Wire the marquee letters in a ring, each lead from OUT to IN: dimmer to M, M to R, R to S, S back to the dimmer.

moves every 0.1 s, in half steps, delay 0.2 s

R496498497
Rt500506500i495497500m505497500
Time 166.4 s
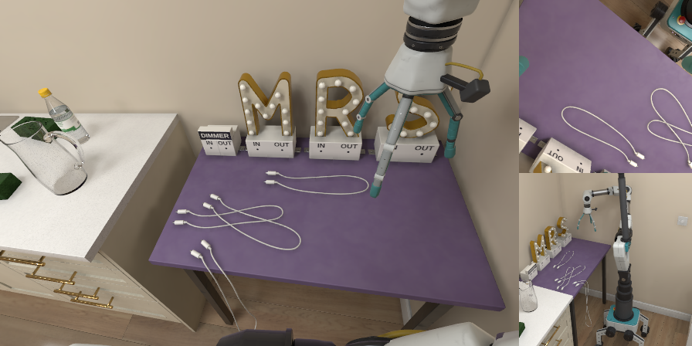C546 R549593342500600500400500508175t500404700i583548700m417548700e584517260

R494498499t500512500i490494500m510494500
Rt500512500i490494500m510494500
Rt500511500i491495500m509495500
Rt500511500i490495500m510495500
Rt500511500i491495500m509495500
Rt500511500i491495500m509495500
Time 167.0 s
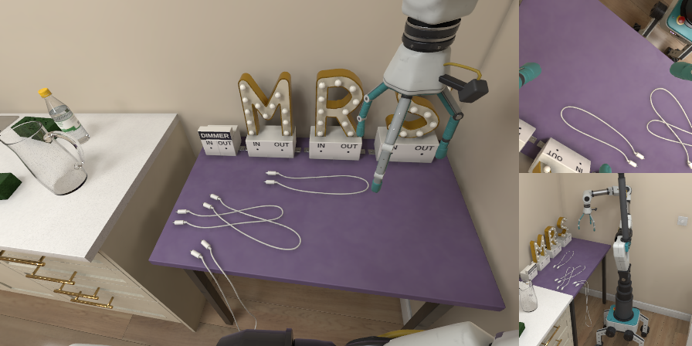C546 R548593342500600500400500508147t500421700i569540700m431540700e584517260

Rt500511500i491494500m509494500
Rt500511500i491494500m509494500
Rt500511500i490494500m510494500
R496496497t500511500i490495500m510495500
R494494497t500511500i490495500m510495500
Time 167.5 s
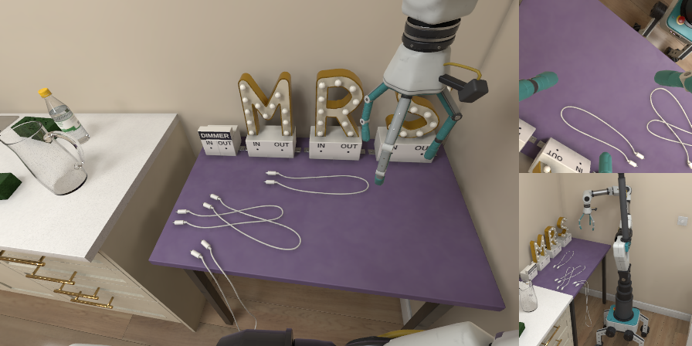C546 R548593342500600500400500508110t500440700i554531700m446531700e584517260

Rt500512500i490494500m510494500
Rt500512500i490494500m510494500
Rt500512500i490494500m510494500
Rt500512500i489494500m511494500
Rt500513500i489494500m511494500
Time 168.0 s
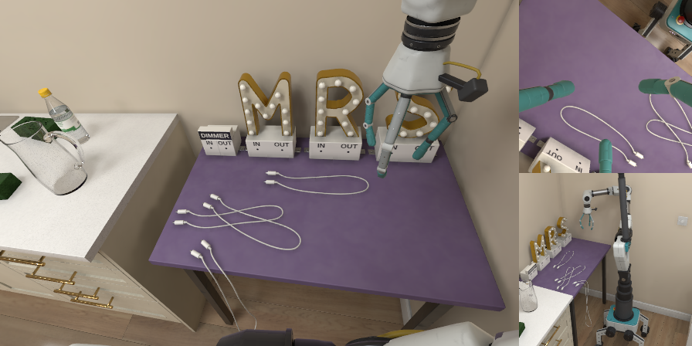C546 R548593342500600500400500508072t500460700i538522700m462522700e584516260

Rt500513500i489494500m511494500
Rt500513500i489493500m511494500 B501504501
Rt500506500i490494500m510494500 B503515503
Rt500504500i495497500m505497500 B505531506
Rt500503499i497499499m502498499 B508545509
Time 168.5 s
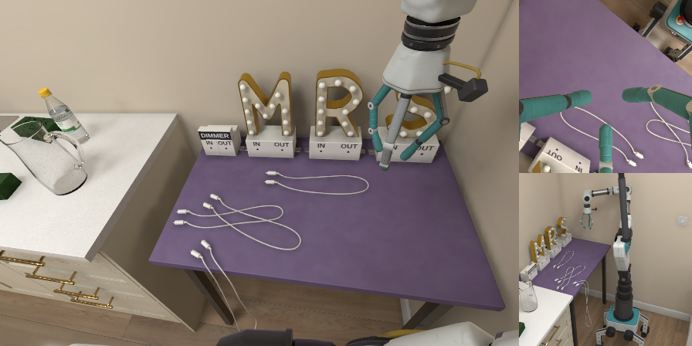C546 R548593342499600500400499507031t500481700i520511700m480512700e582516261

Rt500501500i498499500m502499500 B510554511
Ri499499500 B510556511
Rt500499500 B509551511
B507539509
B505524506
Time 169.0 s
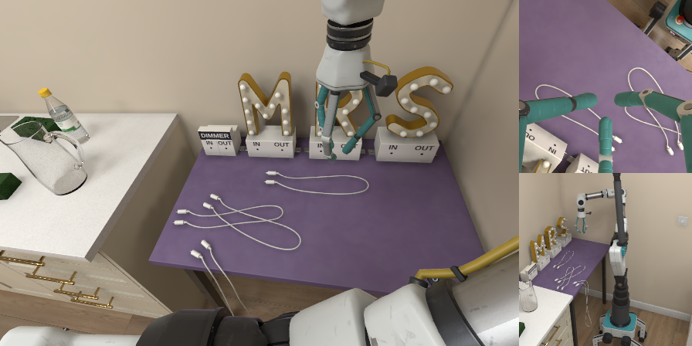C546 R517593351500600500400500504022t500483700i515509700m485509700e553515272

hold
hold
hold
hold
R492496499
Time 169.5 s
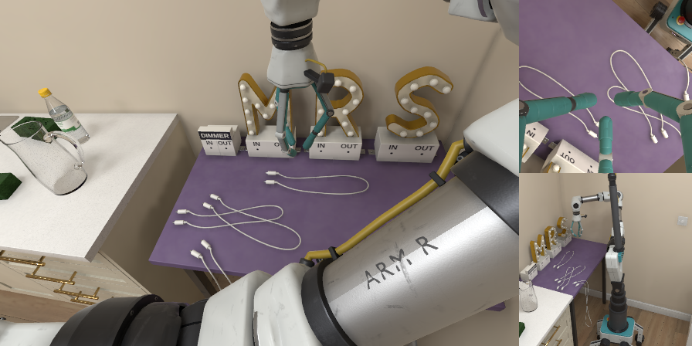C546 R508593354500600500400500502022t500483699i515509700m485509700e550518274

hold
hold
hold
hold
hold
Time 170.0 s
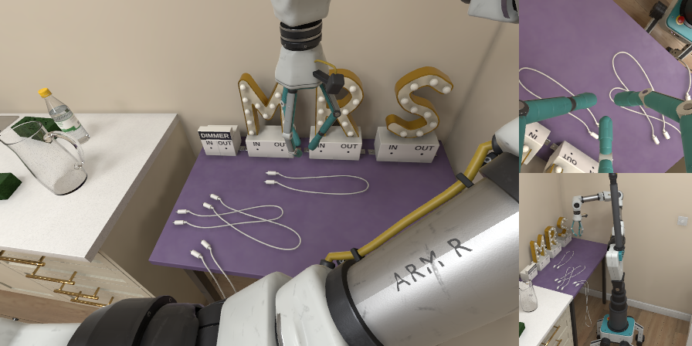C546 R508593354500600500400500502022t500483699i515509700m485509700e548516274

hold
hold
hold
R496504499e498502500
R496516499e488504498
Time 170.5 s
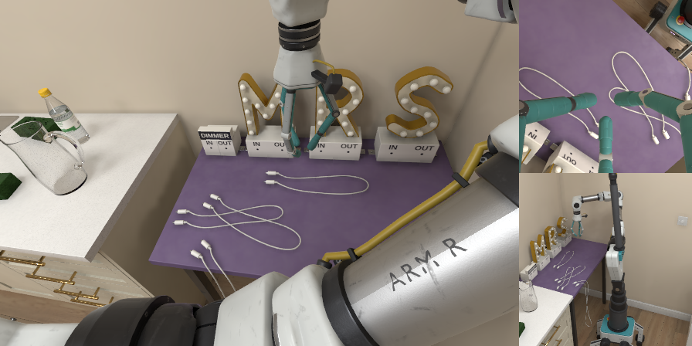C546 R508593354500600500400500502022t500483699i515509700m485509700e549517274

R498536502498500500500e482514497
R498554502e480526498
R498566502e484536499
R498562500e488540498
R498556498e492544499
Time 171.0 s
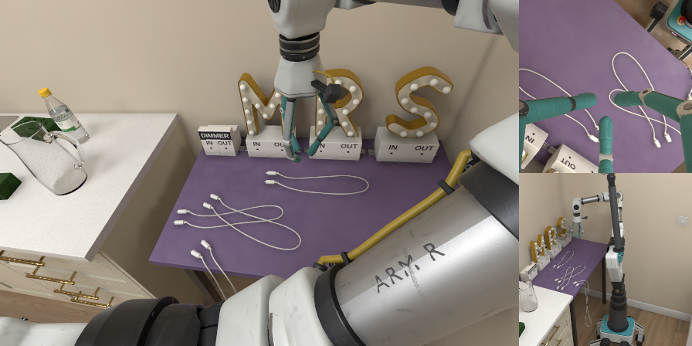C546 R508600354500600499400500502022t500483699i515509700m485509700e545519274

R498552498e494546499
R498550498e494548499
R496548497e494548497
R497544495e493546495
R497532493e490544488
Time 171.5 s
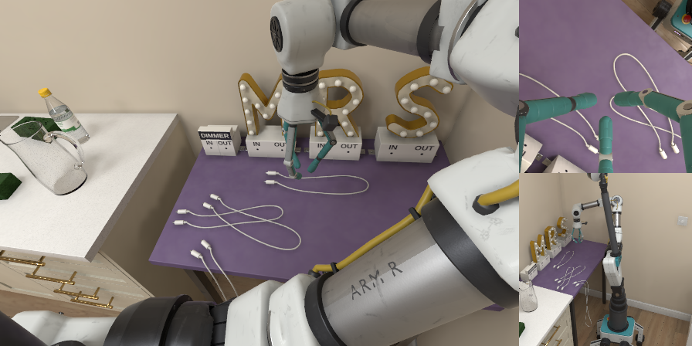C546 R509613355500600499400500502022t500483699i515509700m485509700e543528273

R497516493502500500500e488528486
R497502493
hold
hold
hold
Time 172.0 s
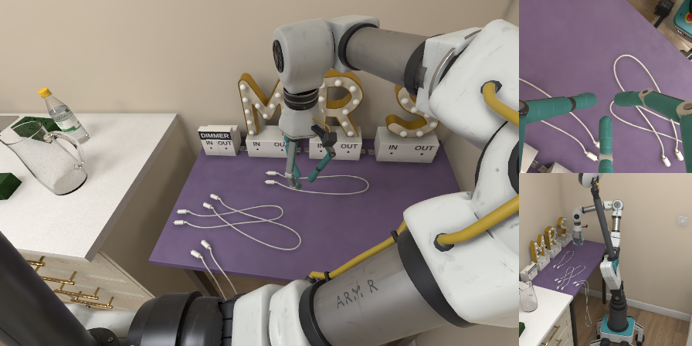C546 R508618354499600500400499502022t500483699i515509700m485509700e540533270

hold
hold
hold
R500498498
R503498496502500502500
R507500495501500504500
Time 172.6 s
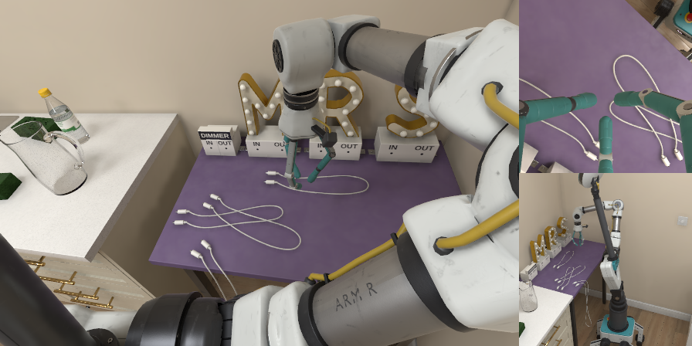C546 R508618354499600500400499502022t500483699i515509700m485509700e540533270

R511500494502500509500
R514502492504498511500
R516504493506498513500
R518508489505496517500
R518512489505496519500
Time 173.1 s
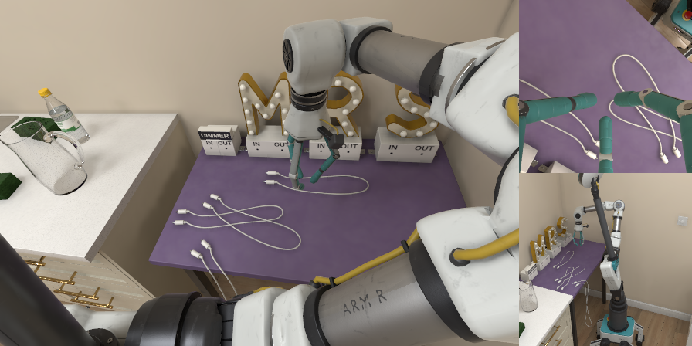C546 R510618353494600501400494502022t500483699i515509700m485509700e545537267

R518516491506494522500
R516518491508494524500
R512522492507492526500e569592480
R507528493509488530500
R501534496509486530500
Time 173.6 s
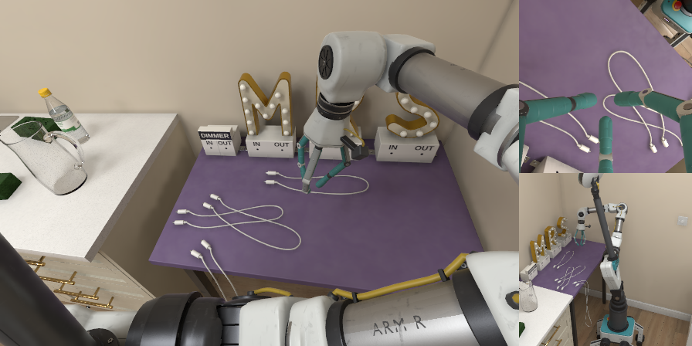C546 R513621352479598505402479498022t500483699i515509700m485509700e557551262

R492538500510482532500e565618500
R479540502510480532500e561626510
R466542506510476534500e557634523
R455544510512472535500e549640534
R441542513512468535500e540640548
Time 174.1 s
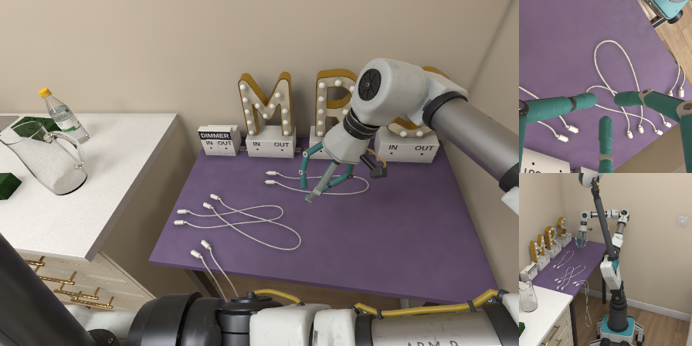C546 R511629352456589508411457484022t500483699i515509700m485509700e571576262

R428538515514464533500e532642559
R415536517514460531500e522638575
R403532518517458530500e508630587
R394528521517456528500e495618603
R388526523516454523500e485606611
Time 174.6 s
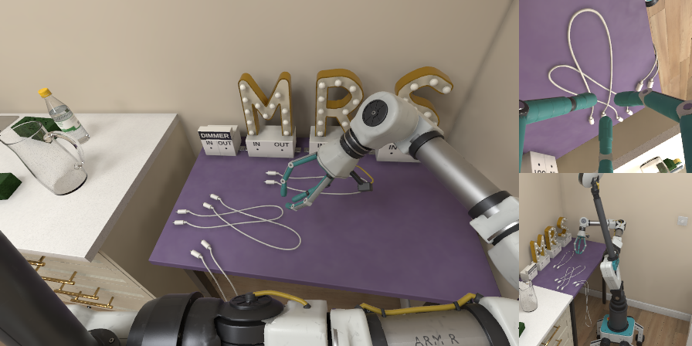C546 R496637355434575501431440459022t500483699i515509700m485509700e577605275

R385524525517454516500e473590623
R383528525519454508500e463570629
R385530527518456499500e454550634
R391530528520458492500e446528634
R398530532519460483500e440506633
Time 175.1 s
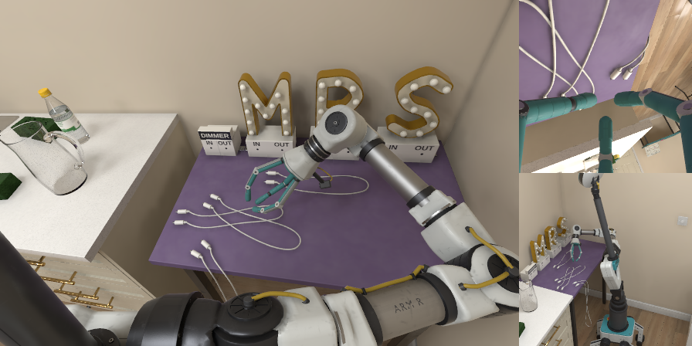C546 R473643359426566486458439433022t500483699i515509700m485509700e571624302

R405528531521462477500e435488626
R411526528521464474500e433472618
R419524527524466470500e432458609
R428522527524468468500e430448599
R438520527525470466500e430440589
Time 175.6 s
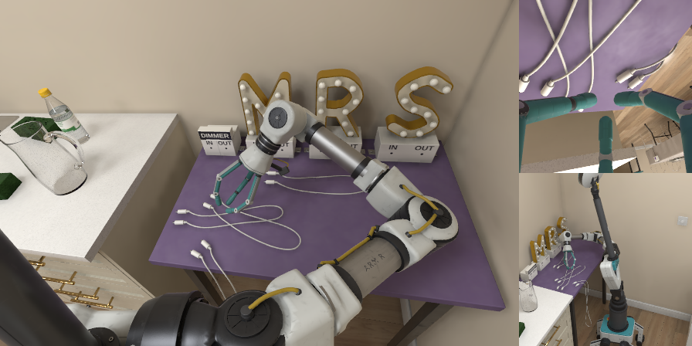C546 R453650365442578476473454415022t500483699i515509700m485509700e557622329

R446516526525472466500e430434578
R454514526525474466500e432430569
R462510527525476466500e434430559
R470508527525480466500e438432547
R477502526522482468500e442434538
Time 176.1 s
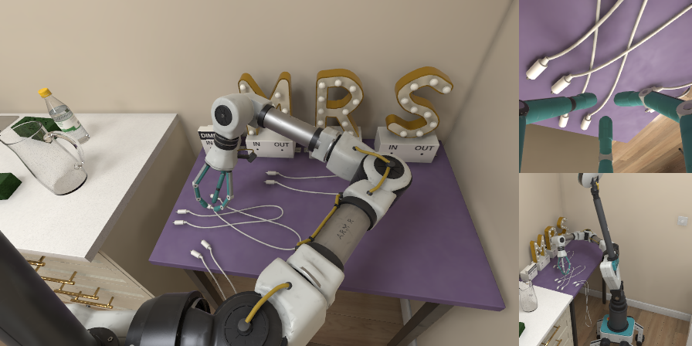C546 R443655371468593481485475404022t500483699i515509700m485509700e541608346

R483502525520486471500e447440531
R489500524519488475500e455444522
R492498521517490477500e462454517
R495494517514490480500e469464512
R495494513511492484500e474470509
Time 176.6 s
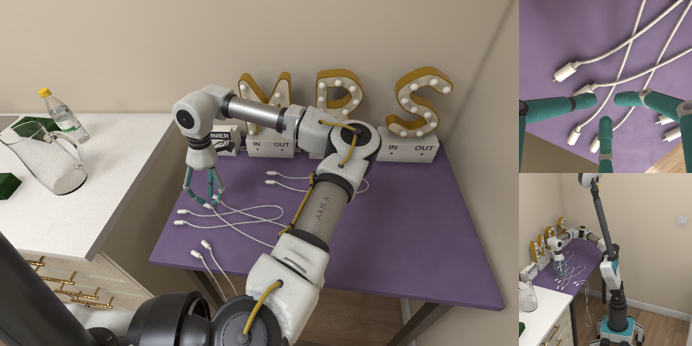C546 R440657378490599493493492401022t500483699i515509700m485509700e530595353

R496496511508496489500e485482505
R497498506505498493500e491488502
hold
hold
hold
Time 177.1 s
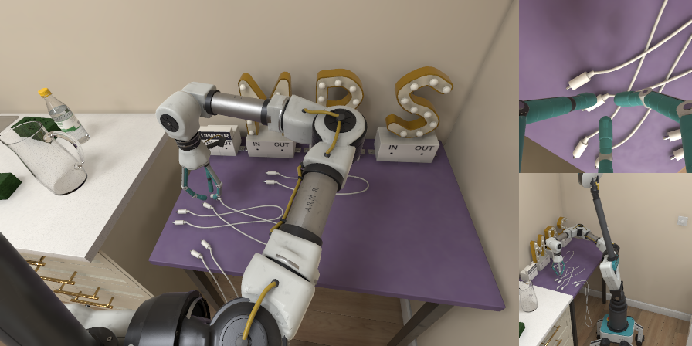C546 R441657381500600500497500400022t500483699i515509700m485509700e525590355

R505514507500498500500
R511530518500494500500
R515546527500490500500
R517550530500488500500
R514550523502488500500
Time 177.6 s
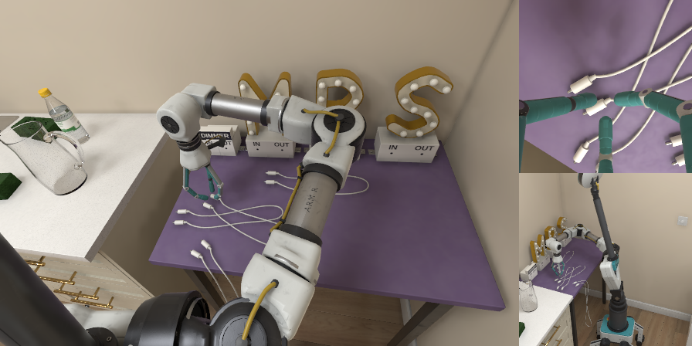C546 R442660383500600500499500400022t500483699i515509700m485509700e526592355

R509546516502490500500
R505540507
R500530502
R498518498
R498508498
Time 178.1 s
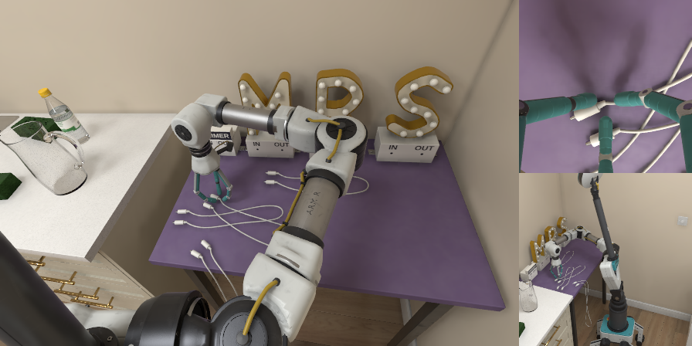C546 R444670388500600500506500400022t500483699i515509700m485509700e527598355

hold
Rm499500500
hold
hold
R498504500500508500500t500501500i498500500m502499500
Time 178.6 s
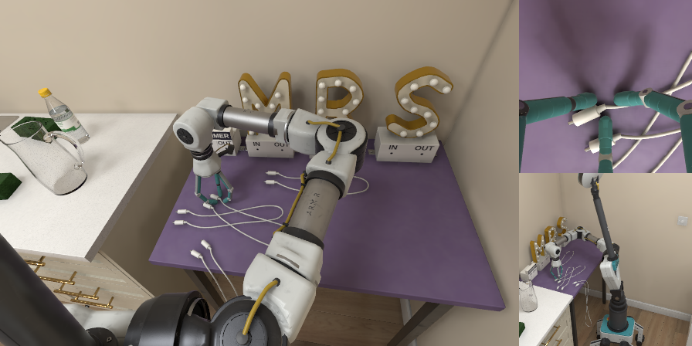C546 R444671387500600500506500400022t500483699i515508699m485508699e527598355

R498504500500514500500t500505498i493496498m507496498
R496504497500514500500t500507498i491495497m509495497
hold
Rt500504500i496498499m504497499
Rt500503500
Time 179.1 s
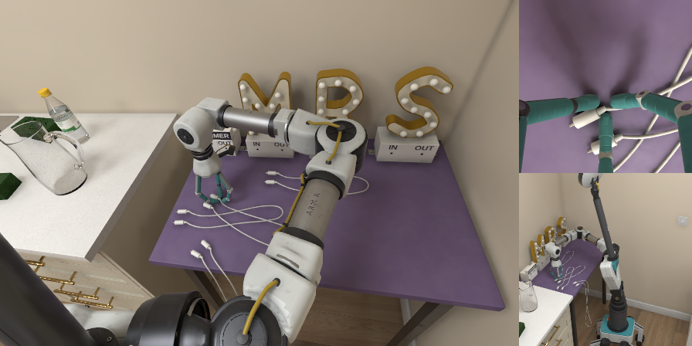C546 R444672388500600500500500400008t500488698i509504697m492505697e527598355

R498494498i496498499m504498499
R498486498t500504499
R498472498
R498458498t500503500i498499500
R498448498t500501500i500500501m501500500
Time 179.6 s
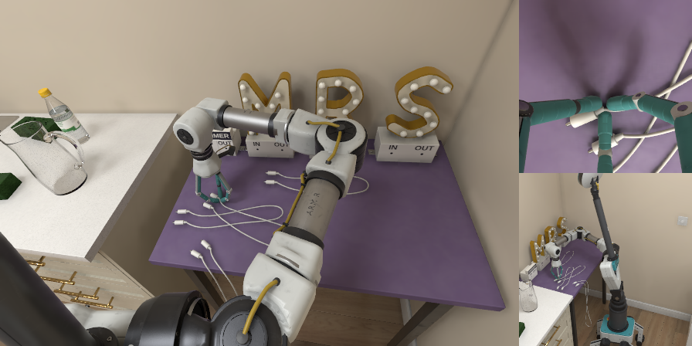C546 R444671388500600500499500400006t500489698i507504697m492504697e527597355

R496446497
R496460497i498499500m502499500
R498478498
R498492498
Rt500502500m503498499
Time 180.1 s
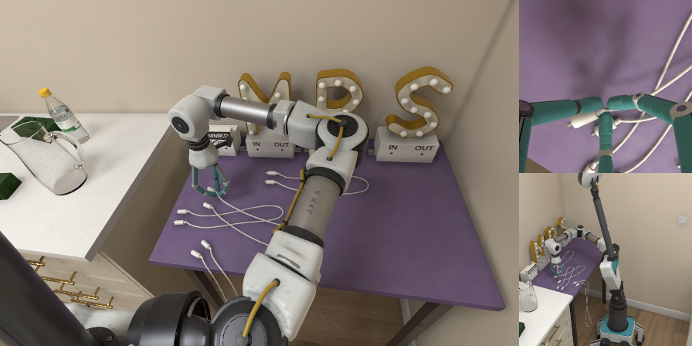C546 R444662387500600500499500400007t500490698i508504698m492505698e527594354

hold
hold
R497500514500516500500t500505499i495497498m506496498e496496501
R498500530500532500500i494497497m507496497
R497500548502552500500t500505498i493497497m508495497
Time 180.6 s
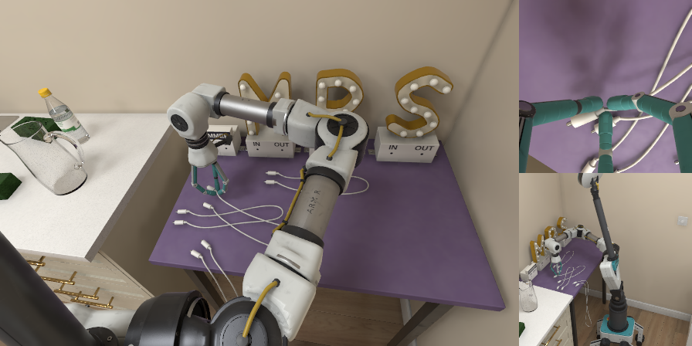C546 R444661387500600500499500400006t500490699i508504698m492505698e527593354

R497502560502566500500t500505498i494497498
R498502573504574501500
R497504581504576503500
R498504587504576501500
R496504587504576501500
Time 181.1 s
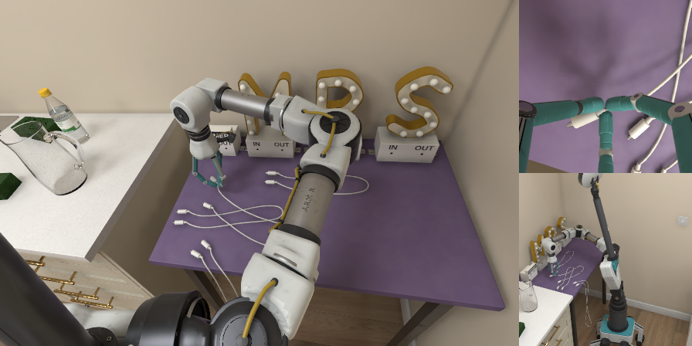C546 R444662399499600501458501409004t500491698i506503698m492505698e522593357

R495504580504576501500
R495502570506574501500
R497500558506564501500
R497500546504548499500
R497500528502528498500
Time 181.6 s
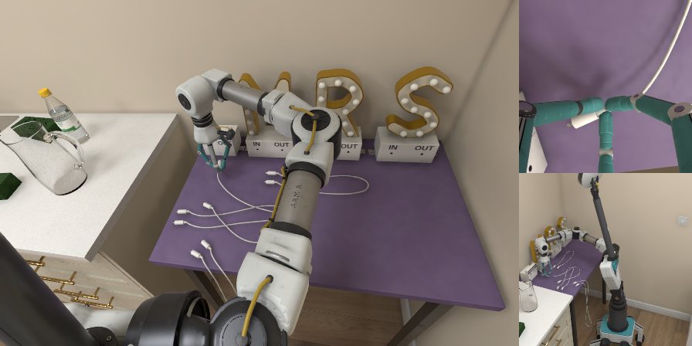C546 R443663417500600504417502445004t500491698i506503698m492505698e514593360

hold
R498498502502504500500
hold
hold
hold
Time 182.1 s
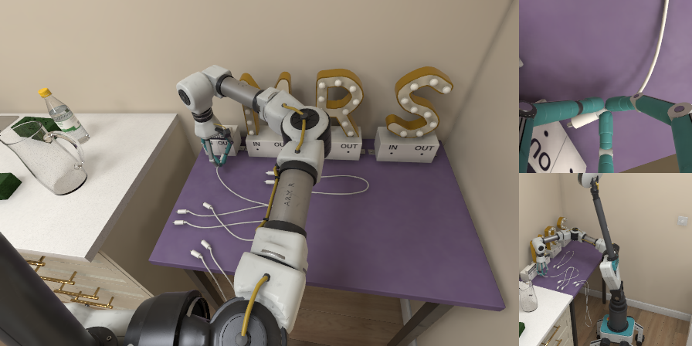C546 R443664422501600505408503460004t500491698i506503698m492505698e511593361

R501498506500504500500
R501498514498506500500
R501498516498506500500
R499500514
R503498529
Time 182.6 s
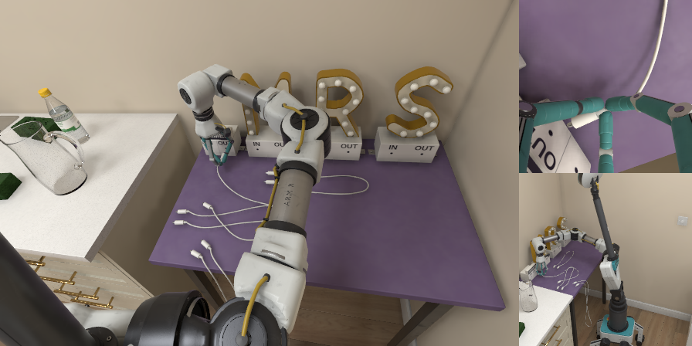C546 R444664424501600504407502462004t500491698i506503698m492505698e510593362

R508498546
R506498542
R503498525
Rt500505498i493496497m508494497
Rt500506498i491494496m510492496
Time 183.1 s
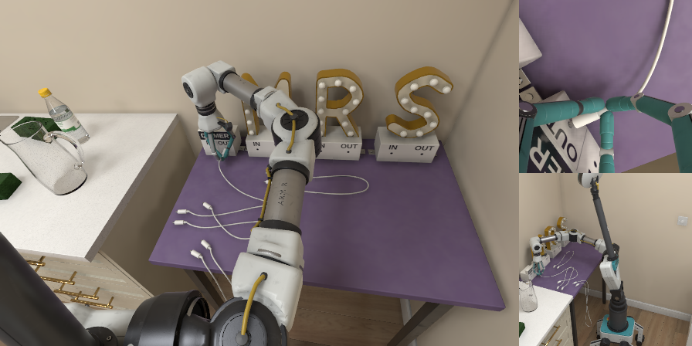C546 R444664430501600503407502462004t500492698i506504698m493507698e506594363

Rt500508498i489493496m512490495
R499496504t500509497i487492494m514489494
R502494502t500517493i477486488m524483487
R504492501t500526487i466480480m535476479
R506492503i466480480m535476479
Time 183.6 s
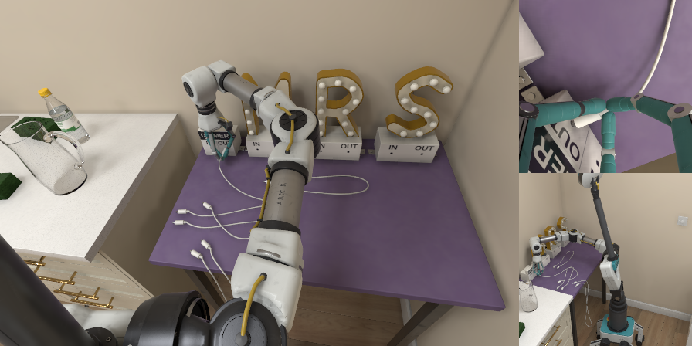C546 R445664431501600503407502462002t500494697i505504698m494507699e506594363

R508494510
R508496514
R511498518
R508498520
hold
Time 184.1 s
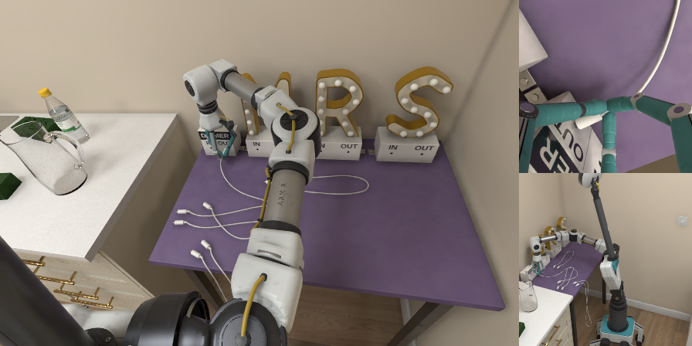C546 R446663431501600503407502462001t500496696i505503698m494508698e506594363

hold
hold
R508498514t500528486i461477475m540472474
R509498516t500531484i457475472m544470470
Rt500532483i456474471m544469469
hold
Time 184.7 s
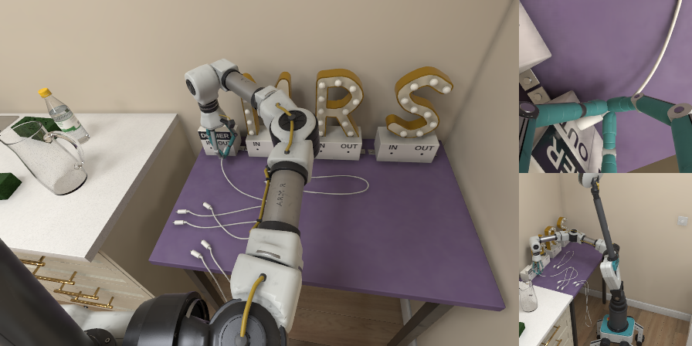C546 R446664432500600503408502462001t500497696i506504698m494509698e505595363

R499496506m544468469
R491496496
R489494492
R489494492
R491494492
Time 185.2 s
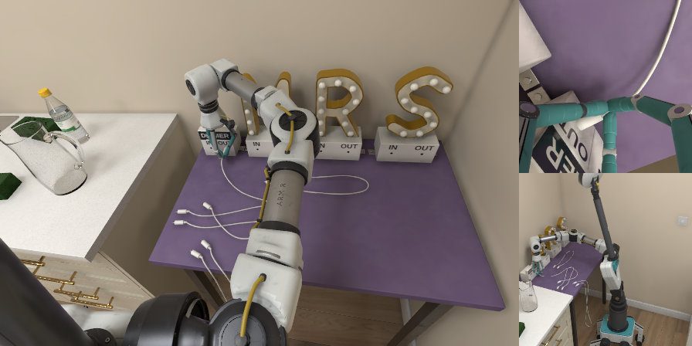C546 R446664432501600504407502462000t500497696i505504698m494508698e506594363

hold
hold
hold
Rt500532484i459476472m544470470
Rt500523489i470482481m534476479
R495496495500498500500t500504498i491494495m512489494
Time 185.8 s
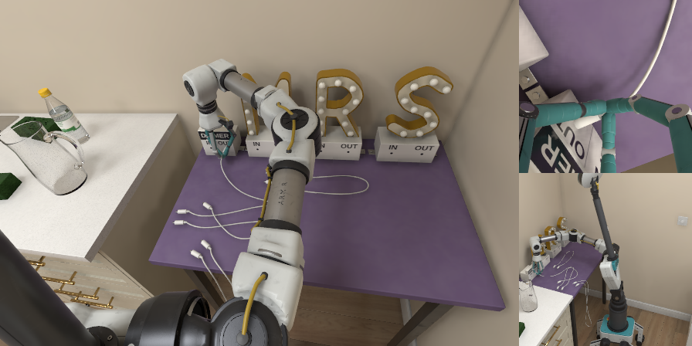C546 R445663431501600504407502463000t500496696i503503697m494507698e506594363

Rt500491503i507504502m496499501
Rt500490503i509506503m493501501
Rt500491503i510508503m493501501
Rt500497501m496501500
R500498498i501501500m499500500
R500496498t500499500i501500500m498502500
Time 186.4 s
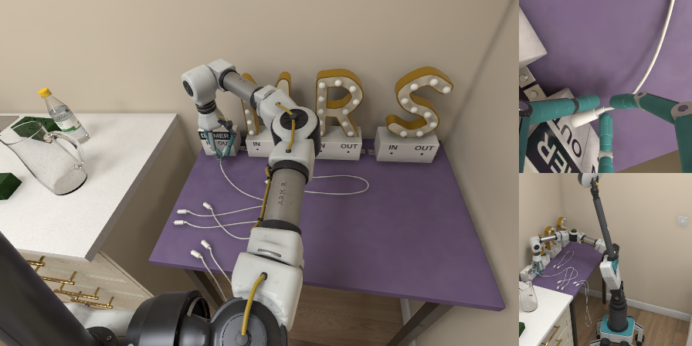C546 R445663431501600504408502462018t500484700i513508700m487507700e506594363

R500490492
R497480483m499501500
R492470466500496500500
R488464447500490500500
R484468424498474500500e533480486
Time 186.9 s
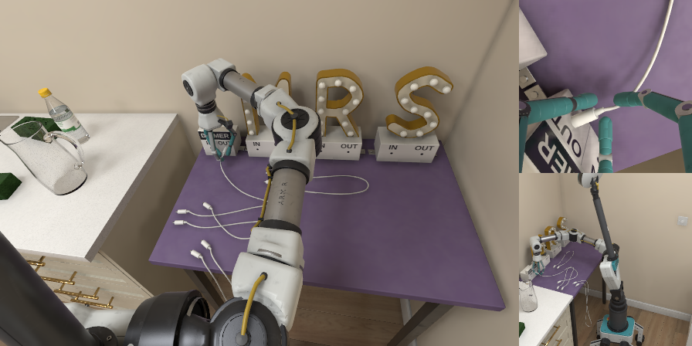C546 R445661430501600504408502462022t500483700i515508700m485509700e507593362

R483474407498458500500
R482484393498442500500
R482492383496434499500
R480498378496430499500
R480500378496430499500
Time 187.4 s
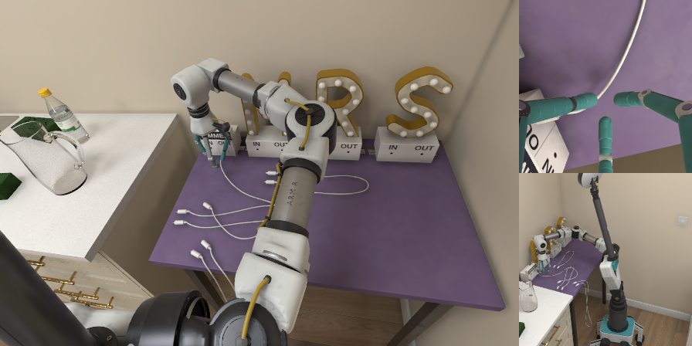C546 R442656413500600504420502439022t500483700i515508700m485509700e517589359

R480502380496430499500
R479502384496430497500
R480502392496430497500
R481502405496432497500e509502496
R484500422496438497500
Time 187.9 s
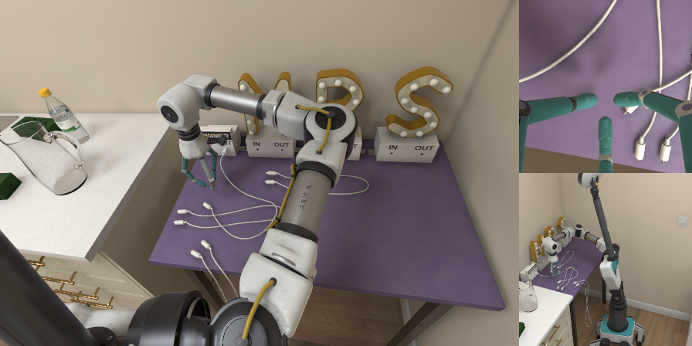C546 R438657387499600502461502408022t500483700i515508700m485509700e522590356

R487500439496450499500
R491500460498468500500
hold
hold
hold
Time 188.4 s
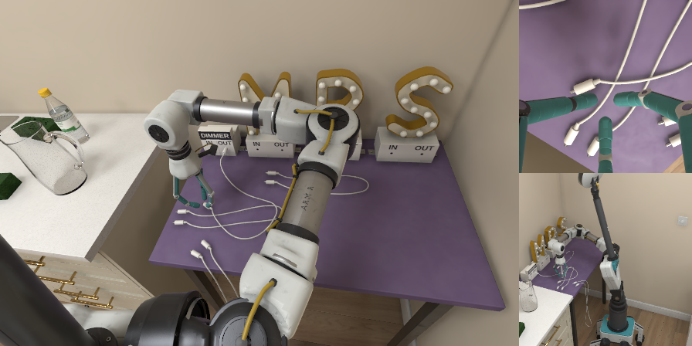C546 R436657373500600500497500400022t500483700i515508700m485509700e523590356

hold
R503514507500506500500
R508528514500512500500
R510544520500518500500
R510548520500522500500
R509546518500520498500
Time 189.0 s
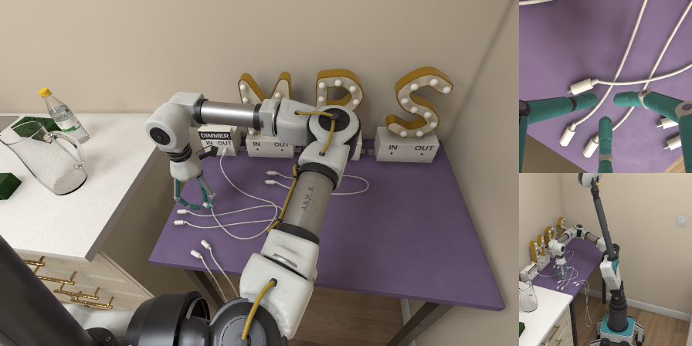C546 R437660375500600500494500400022t500483700i515508700m485509700e524592356

R504542511500516500500
R501536504500510500500
R500528500
R498518498
hold
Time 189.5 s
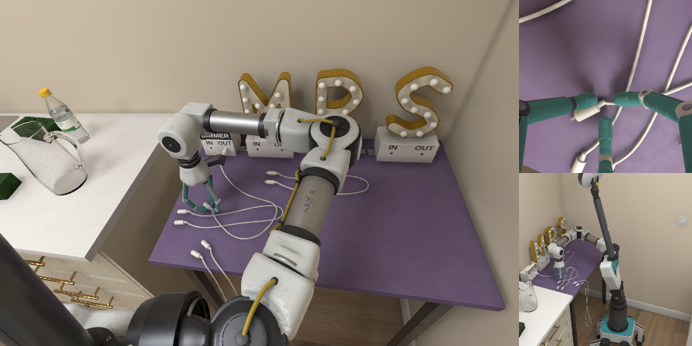C546 R438670378500600500482500402022t500483700i515508700m485509700e524597356

hold
Rt500504500i497498500m503499500
Rt500506500i495497500m505497500
hold
Rt500505500i495497500m504497500
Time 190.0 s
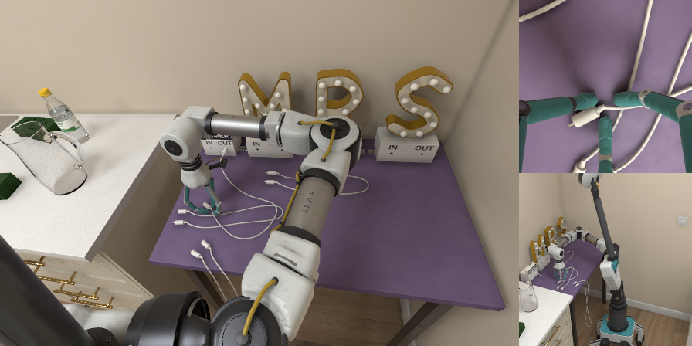C546 R438671378500600500482500402019t500485700i514508700m486508700e524597356

Rt500505498i495497498m505497498
Rt500509497i491495496m509494496
R498502498t500508498m509495497
hold
Rt500506498
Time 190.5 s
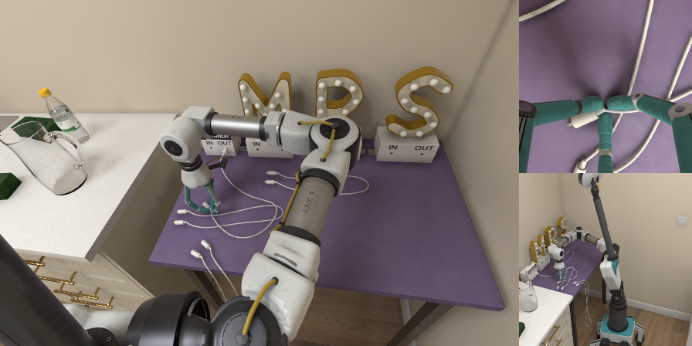C546 R438671378500600500482500402004t500491699i506504698m492505698e524597356

R498494498
R498488498
R498472498
R498460498t500503499i497499499m505496498
R498448498i498499500
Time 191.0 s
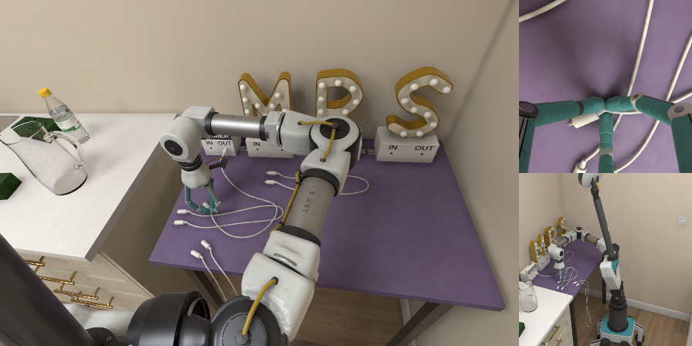C546 R438671378500600500482500402004t500492699i506503698m492506699e524597356

R498448498
R498462498
hold
R498492498
hold
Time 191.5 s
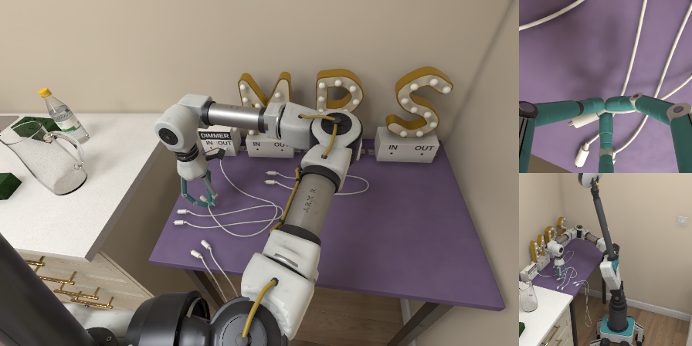C546 R438662378500600500482500402004t500492699i506503698m492506699e524593356

hold
hold
R508494510500510500500t500505499i495497498m508495497
R520490522500520500500t500506498i494497497m509494496
R534484537502532500500
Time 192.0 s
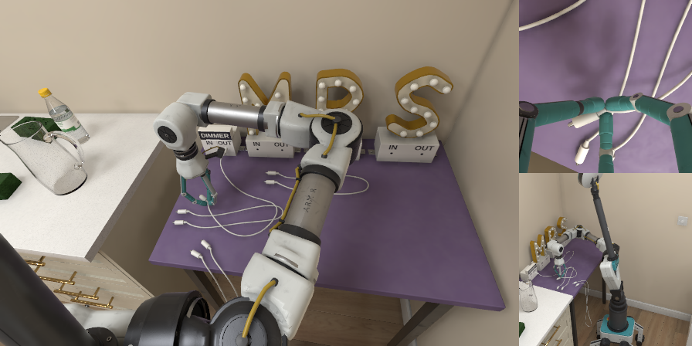C546 R439661378500600500481500402004t500492699i506503698m492506699e524593356

R542480547502540500500t500506498i494497498e528490483
R552480557502546500500
R559482562502548500500
R569490566502548500500
R576496569504546501500
